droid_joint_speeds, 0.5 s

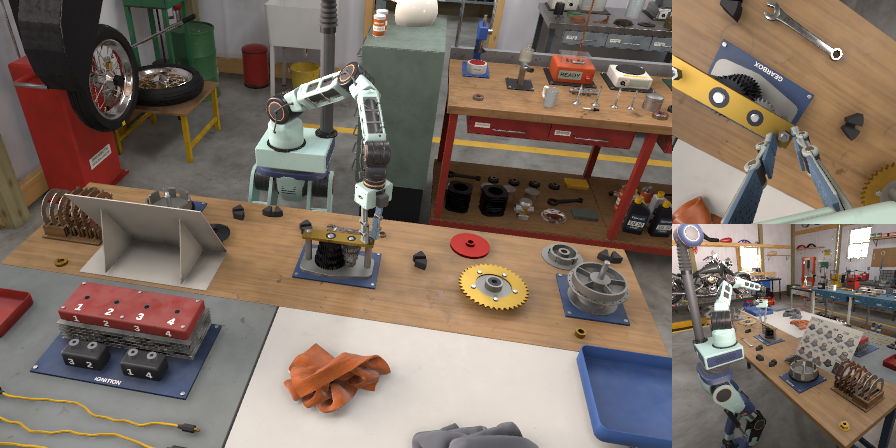R joints -66 57 -53 70 44 73 149, 509 380 150, 0 -1 -100, -71 71 0, 27. Torso joints 375. Base. Camera 1819 469 1111, -81 -12 -58, -17 99 3

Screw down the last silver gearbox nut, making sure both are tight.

[0.16, -0.14, 0.38, 0.00, -0.34, -0.13, -1.92, 0.80, 0.002, 0.000, 0.000, 0.000]
